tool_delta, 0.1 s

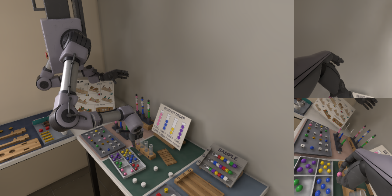R -96 707 958, 0 100 0, -4 0 100, 2, tips 14 33 124, 21 58 125, 5 43 66, -12 41 59, -27 39 53. L -196 456 1386, 75 22 -62, -65 37 -66, 96, tips 15 12 123, 26 -105 124, 5 -106 125, -16 -106 121, -40 -102 103. Base. Camera 1560, -1 41 91, 100 3 0

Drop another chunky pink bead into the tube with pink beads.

R485557488500500500498t502508498i499493497m500500498r500500498l500500499 L500500500500500500500t500500500r500500500 B500500500
